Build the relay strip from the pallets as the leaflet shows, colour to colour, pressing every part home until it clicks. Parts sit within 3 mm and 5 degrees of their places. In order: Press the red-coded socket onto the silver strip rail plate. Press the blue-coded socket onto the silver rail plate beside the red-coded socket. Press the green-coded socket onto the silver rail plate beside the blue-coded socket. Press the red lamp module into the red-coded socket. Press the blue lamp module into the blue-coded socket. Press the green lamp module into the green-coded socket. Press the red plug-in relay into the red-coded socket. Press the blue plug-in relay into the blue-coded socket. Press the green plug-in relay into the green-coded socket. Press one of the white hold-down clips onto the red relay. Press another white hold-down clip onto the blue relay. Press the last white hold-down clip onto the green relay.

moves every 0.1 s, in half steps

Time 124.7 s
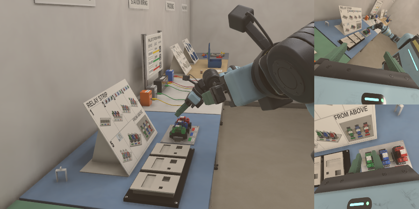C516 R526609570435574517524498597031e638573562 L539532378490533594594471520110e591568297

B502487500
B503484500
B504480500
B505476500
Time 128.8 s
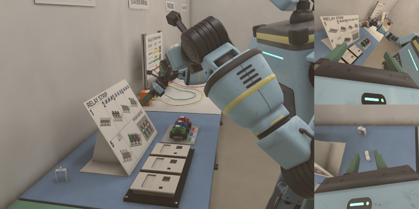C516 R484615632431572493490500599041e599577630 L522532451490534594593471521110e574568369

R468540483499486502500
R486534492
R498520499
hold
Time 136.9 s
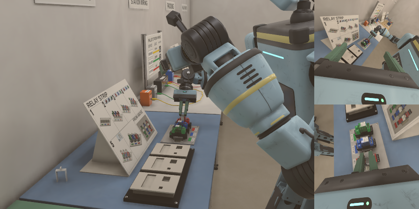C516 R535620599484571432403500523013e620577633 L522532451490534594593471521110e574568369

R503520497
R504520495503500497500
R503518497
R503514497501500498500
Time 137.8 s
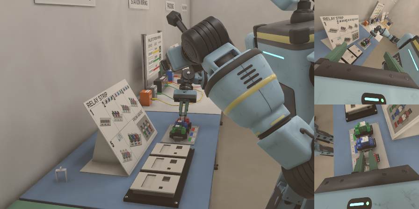C516 R535620599484571432403500523013e620577633 L522532451490533594593471521110e574568369

R501508498501500498515
R501508498501500498512
hold
hold
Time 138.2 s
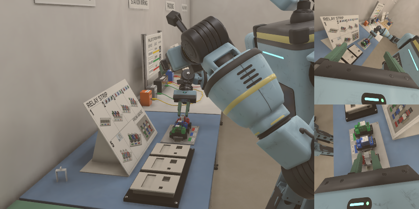C516 R535620599484572432403500523025e620577633 L522532451490533594593471521110e574568369

hold
R503504499500500500500
hold
hold
R501488498
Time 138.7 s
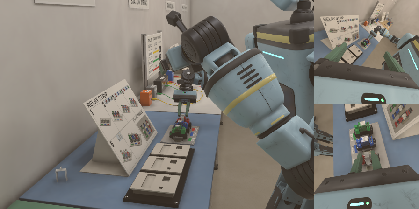C516 R535620599484571432403500523025e621577632 L522532451490533594593471521110e574568369

R498470499
R486456503500506500500
R471454508499514502500
R452468513499524504500e485500500
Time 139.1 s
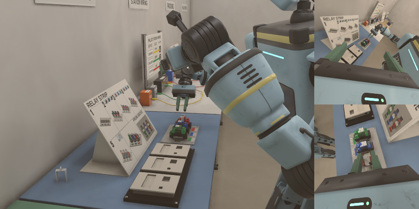C516 R532612599480571433404500528025e619574634 L522532451490533594594471521110e574568369

R437484518497530503531e478508496
R430494520497534503500
R425496522499536504500
R425500522497536503500
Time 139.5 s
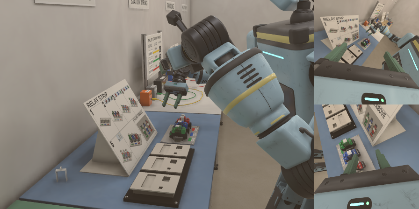C516 R517610604463570439414498551056e614576633 L522532451490534594593471521110e574568369

R425500522496538505500
R427500523499538504500
R426500524499536504500
R426500524498536506500
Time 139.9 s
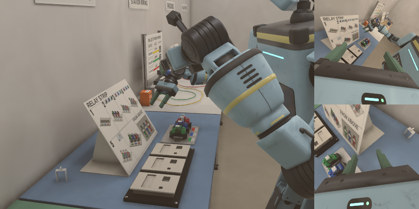C516 R500610609445568451431498573056e607578631 L522532451490534594593471521110e574568369

R426500524499538504500
R428500525499538504500e461518480
R428500525498538506500
R428500525499538504500
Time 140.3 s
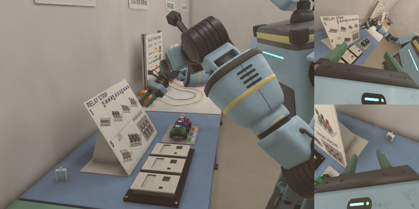C516 R484610614432565467454497589056e598581627 L522532451490534594593471521110e574568369

R428498525499538504500
R428500525499536504500
R430502526497536503500
R430500526496538505500
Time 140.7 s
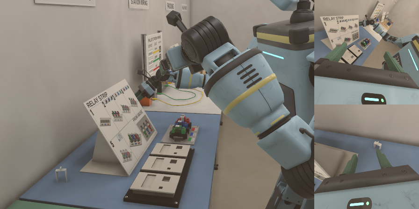C516 R468610620424563486480498598056e586583620 L522532451490534594593471521110e574568369

R431502527499538504500
R434508526499536504500
R437516524499534504500
R444532521499530502500
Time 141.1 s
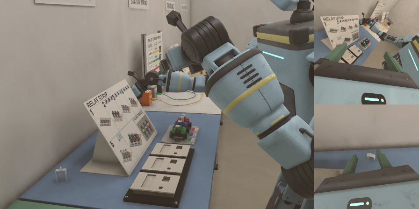C516 R453611625421561506507500600056e573584611 L522532451490534594593471521110e574568369

R457544517499524502500
R477548510499516502500
R491540505
R499524502
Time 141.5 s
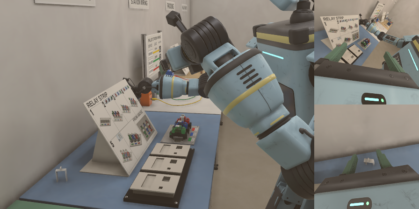C516 R447619627421560515519501598056e565583603 L522532451490534594593471521110e574568369

hold
hold
hold
hold
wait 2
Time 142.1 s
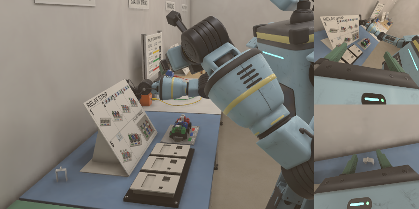C516 R447621627421560515519500598056e565584603 L522532451490534594593471521110e574568369

R501512498
R499522497503500499500
R499532497
R500532500
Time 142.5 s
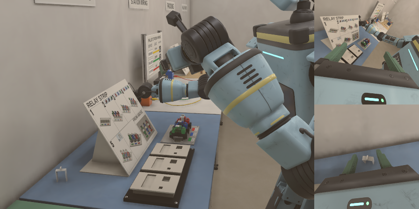C516 R447626627422560516519499598056e564584601 L522532451490534594593471521110e574568369

R502530501
R500524500
hold
R500504500
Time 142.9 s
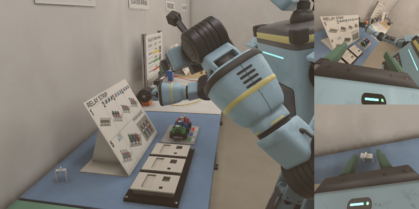C516 R447630627422560516519499598056e564585600 L522532451490534594593471521110e574568369

hold
R499500502500502500460
R500500500500502500460
R500500500500500500460
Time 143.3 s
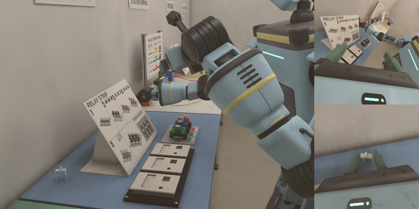C516 R447630627422560516520499598037e564585600 L522532451490534594593471521110e574568369

R500500500500500500460
hold
R500500500
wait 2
R500484500
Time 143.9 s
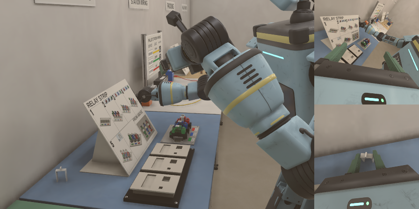C516 R447630627422560516520499598036e564585600 L522532451490534594593471521110e574568369

R500466500
R502450501
R503444499500498500500
R505436498
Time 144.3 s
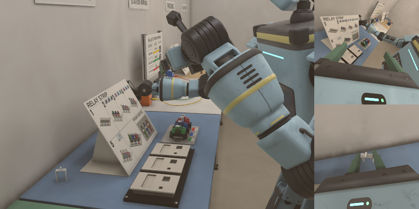C516 R447622627422560517520499598036e566584603 L522532451490533594593471521110e574568369

R508432497498498499500
R515428495498496499500e513494520
R523428490500494500500e520496525
R544436485501492498500e538500539
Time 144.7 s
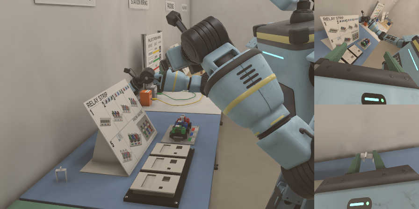C516 R450605626421560514517500599036e569582608 L522532451490533594593471521110e574568369

R565448478500486496500
R584466473500482496500
R596478469499480497500
R602486465500478496500
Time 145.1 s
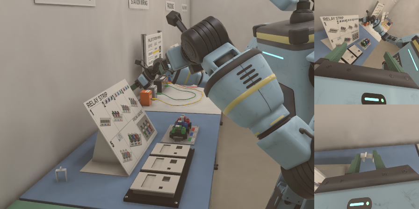C516 R468596621422562505506499600036e585583620 L522532451490533594593471521110e574568369

R600488464500478496500
R600488464500478496500e589478546
R602488465500478496500
R602486465500480496500e586474532
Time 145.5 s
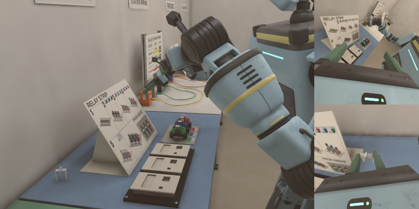C516 R490593613424564493490499599036e605578631 L522532451490533594593471521110e574568369

R599486466500480496500e580494514
R594488468500480496500e573512501
R586488474500482496500
R564494480500486496500
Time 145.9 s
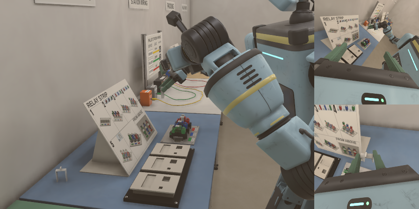C516 R511589606427566483476499597036e622579632 L522532451490533594593471521110e574568369

R541496488499492497500
R519498495498496499500
hold
hold
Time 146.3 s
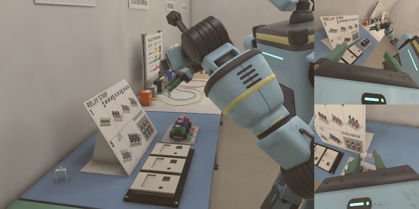C516 R517589604429567479472500596036e626581631 L522532451490533594593471521110e574568369

hold
hold
B501502501
B503506504
B504511507
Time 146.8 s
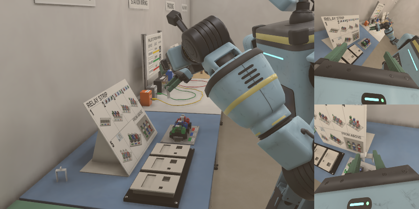C516 R516589603429567479471500596036e624581629 L522532450489534594593471521110e574568368

B506516509
B508520511
B509523513
B510526516
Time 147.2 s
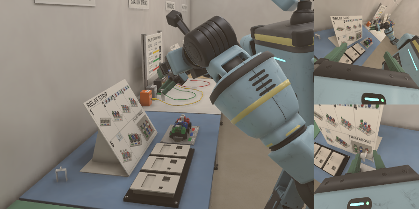C516 R508589589430567476468500595036e617581621 L520532436485534593592471525110e575568358

B512529518
B513532519
B513534520
B514536521
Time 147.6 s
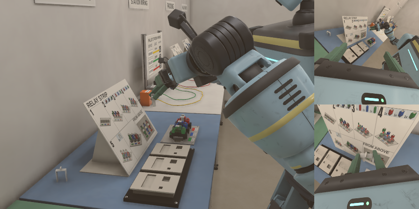C516 R498589570431567472463500593036e604581606 L519532417481534592591471530110e578568341

B514537522
B514537522
B514537522
B515536521
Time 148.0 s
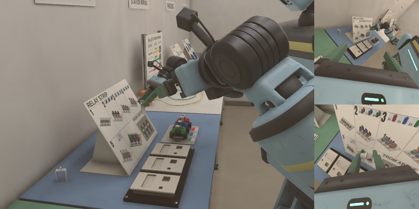C516 R487589541433567467456500590036e591581588 L519532391474534590588471537110e583568321

B514535520
B513534520
B512531519
B511528517
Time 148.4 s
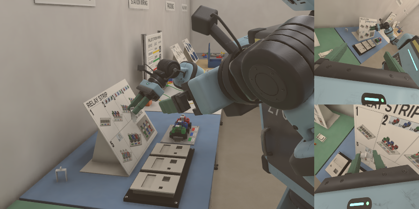C516 R479588517435567463451500587036e580581570 L520532369468533589586471542110e589568304

B510525515
B509522513
B507518511
B506514508
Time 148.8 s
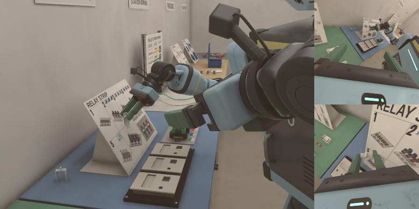C516 R475589503437567461447500585036e573581558 L521532356465533587584471545110e593568293

B504510506
B502505503
hold
hold
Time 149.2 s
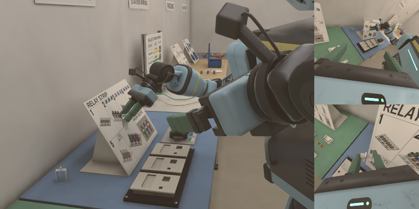C516 R474588500437567460447500585036e571581555 L522532353464533587584471546110e594568289

hold
hold
hold
R509502514500502500500
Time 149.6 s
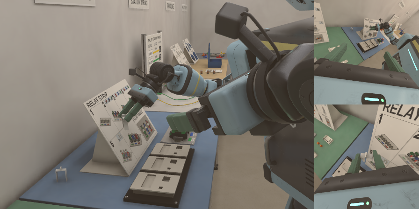C516 R474589500437567460447500585036e571581555 L522532354464533587584471546110e594568290

R520504531499506502500
R533508552499508502500
R546508570499512502500
R554510581499514502500
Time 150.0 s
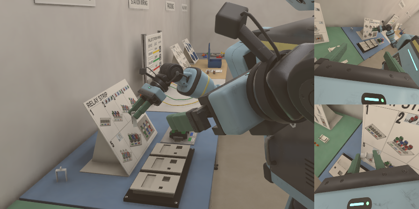C516 R483590513433565465453500588036e583588552 L522532354464533587584471546110e594568290

R555512589499514502500
R557512591499516502500
R557512591501516503500
R557512589501516503500
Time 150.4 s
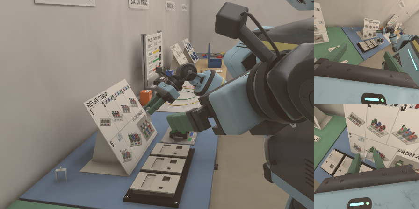C516 R494592531429564472463499593036e601594546 L522532354464533587584471546110e594568290

R557512589499516502500
R557512591499516502500
R557512591499514502500
R557512591499514502500
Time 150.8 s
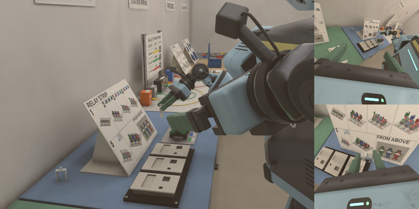C516 R509595553424562480475500597036e613596540 L522532354464533587584471546110e594568290

R557512591499516502500
R557510589499516502500
R557512589499516502500
R554518586499516502500
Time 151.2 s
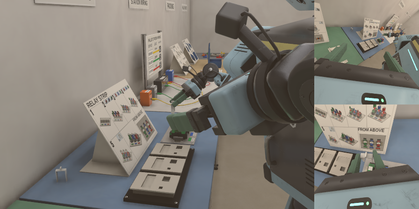C516 R522598573422561489486500599036e621595537 L522532354464533587584471546110e594568290

R550524580501514503500
R539536560501510503500
R525548540500506500500
R512548520500504500500
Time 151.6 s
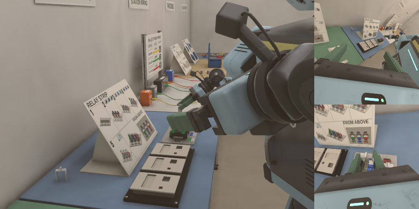C516 R530606584420560494493500600036e623596534 L522532354464533587584471546110e594568290

R504538506
R500520500
hold
hold
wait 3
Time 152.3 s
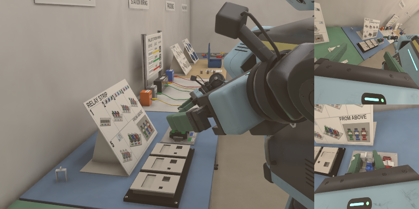C516 R530610584420560495493500600036e623598532 L522532354464534587584471546110e594568290

hold
R501510503500502500500
R503522503499504502500
R503530503
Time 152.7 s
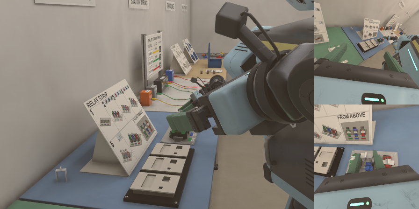C516 R530613585420559496495500600036e623599531 L522532354464534587584471546110e594568290

R502532501
R500528500
R500524500
R500514500
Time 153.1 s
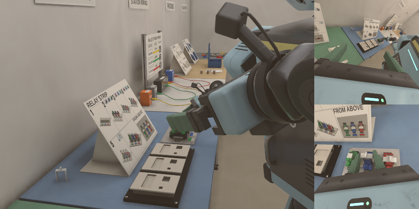C516 R531619585420559496495500600036e622601529 L522532354464534587584471546110e594568290

hold
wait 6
R498502499498500499500
R498508499
R500512500
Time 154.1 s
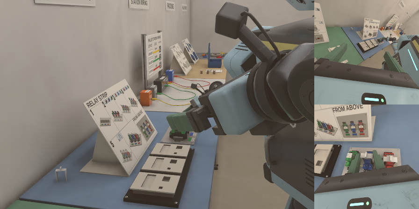C516 R530620585420560495495501600036e622601529 L522532354464534587584471546110e594568290

R502514501
R500516500
R501522498501500496500e494508493
R501520498500500496500
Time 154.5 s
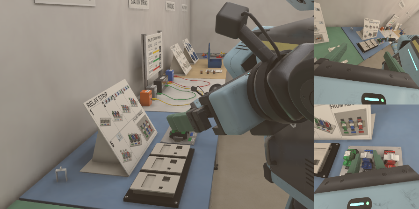C516 R530623585420560496495500600036e622602528 L522532354464533587584471546110e594568290

hold
hold
R500512500
R500506500499500497500
